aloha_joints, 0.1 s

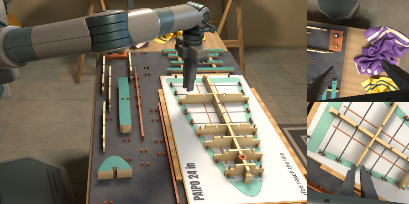R joints 119 45 -124 81 -69 81 21, 678 -397 979, 1 -1 -100, 12 -99 1, 13. L joints 118 30 -99 85 -67 97 -126, 638 173 1105, 0 0 -100, 0 100 0, 128. Torso joints 618. Base. Camera 138 -1313 1620, 34 76 -56, 92 -38 4
[2.059, 0.524, -1.730, 1.477, -1.162, 1.699, -2.196, 1.00, 2.082, 0.789, -2.159, 1.408, -1.202, 1.422, 0.373, 0.10, 0.618, 0.000, 0.000, 0.000]

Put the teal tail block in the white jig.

[2.059, 0.523, -1.730, 1.475, -1.162, 1.700, -2.196, 1.00, 2.146, 0.921, -2.126, 1.723, -1.251, 1.440, 0.152, 0.39, 0.618, 0.000, 0.000, 0.000]
